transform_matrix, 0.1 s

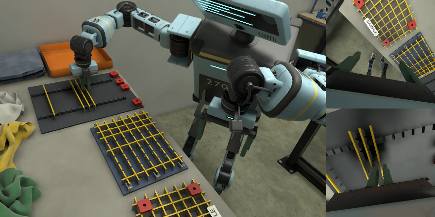R 287 -610 51, -1 -1 -100, -82 57 0, 13. L 540 59 256, 0 0 -100, 0 -100 0, 110. Base. Camera 1065 76 730, -74 -28 -61, -42 90 10
right matrix: -0.568 -0.823 -0.005 0.287 -0.823 0.568 -0.010 -0.610 0.012 -0.002 -1.000 0.051; gripper: 0.013
left matrix: 1.000 0.000 0.000 0.540 0.000 -1.000 0.000 0.059 0.000 0.000 -1.000 0.256; gripper: 0.110
base: 0.000 0.000 0.000

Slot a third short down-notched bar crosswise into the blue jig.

right matrix: -0.568 -0.823 -0.006 0.288 -0.823 0.568 -0.011 -0.610 0.012 -0.001 -1.000 0.038
left matrix: 1.000 0.000 0.000 0.540 0.000 -1.000 0.000 0.059 0.000 0.000 -1.000 0.257
